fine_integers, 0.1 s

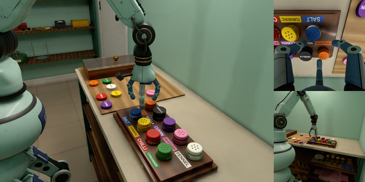R 431 -162 94, 1 -1 -100, 50 87 0, 78, tips 0 -47 146, 40 24 147, -40 24 147. Base. Camera 136 -768 494, 36 81 -47, 91 -40 0
43069,-16238,9384,8057,30251,-93,7766,0,-4686,14643,4044,2363,14650,-4047,2351,14669,0,0,0

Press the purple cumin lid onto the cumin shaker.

39981,-12338,9337,8073,30299,-54,7801,0,-4726,14651,4073,2393,14653,-4125,2382,14688,2,-1,-1
